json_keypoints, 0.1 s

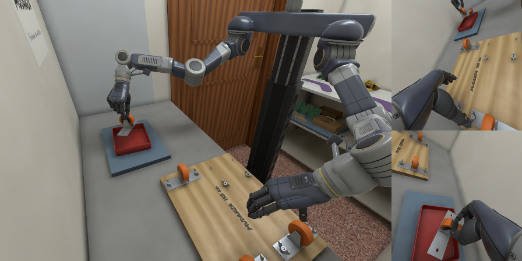R 655 -358 155, 0 0 -100, 78 63 0, 6, tips 15 32 124, 16 61 125, 6 45 63, -10 43 56, -22 42 51. L 616 307 140, 0 0 -100, -48 88 0, 96, tips 15 12 123, 21 -106 124, 4 -107 125, -13 -107 122, -28 -104 102. Base. Camera 956 352 539, -61 -58 -54, -70 71 3
{"right": {"points": [655.6, -358.2, 275.1, 645.2, -366.2, 155.1, 665.7, -349.6, 155.1], "thumb": [15.2, 31.7, 124.2], "index": [15.7, 61.2, 125.2], "middle": [6.5, 45.1, 62.7], "ring": [-10.2, 42.8, 55.5], "little": [-22.0, 42.3, 50.8]}, "left": {"points": [616.0, 306.9, 260.0, 587.9, 358.0, 140.2, 644.1, 256.5, 139.9], "thumb": [15.2, 12.0, 123.1], "index": [21.1, -105.7, 124.2], "middle": [3.9, -106.7, 125.3], "ring": [-12.5, -106.9, 121.5], "little": [-28.2, -104.4, 102.2]}, "base": [0.0, 0.0, 0.000]}

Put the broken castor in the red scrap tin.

{"right": {"points": [652.6, -353.1, 238.3, 644.5, -359.1, 118.3, 660.1, -346.7, 118.3], "thumb": [20.9, 70.7, 104.1], "index": [23.3, 23.2, 103.1], "middle": [6.4, 45.2, 62.9], "ring": [-10.3, 43.0, 55.2], "little": [-21.6, 42.3, 50.8]}, "left": {"points": [615.8, 307.0, 260.3, 587.9, 358.1, 140.4, 644.0, 256.6, 140.2], "thumb": [15.2, 11.5, 123.4], "middle": [3.5, -106.6, 125.0]}, "base": [0.0, 0.1, 0.000]}
